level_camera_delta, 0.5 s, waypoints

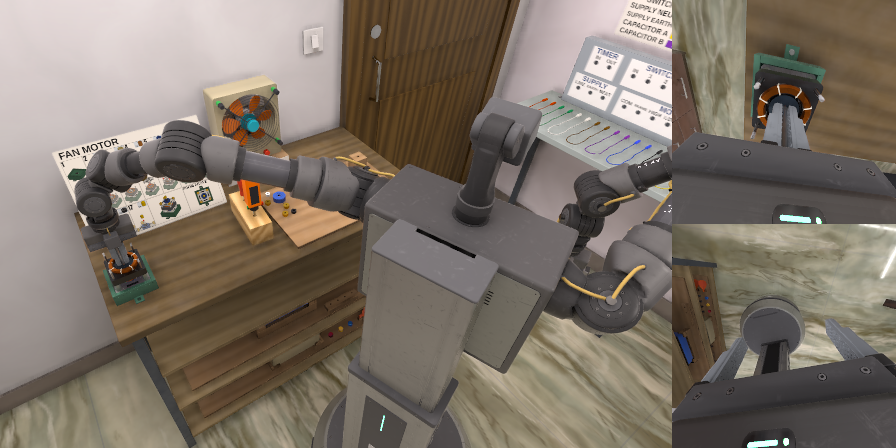R 580 848 727, 0 100 0, 81 0 -58, 110. L -547 840 767, 1 100 -2, 84 0 54, 8. Base. Camera 1762, 2 67 74, 100 -2 0

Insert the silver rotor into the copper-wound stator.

R501500500 L500504500500500500492 B500500500
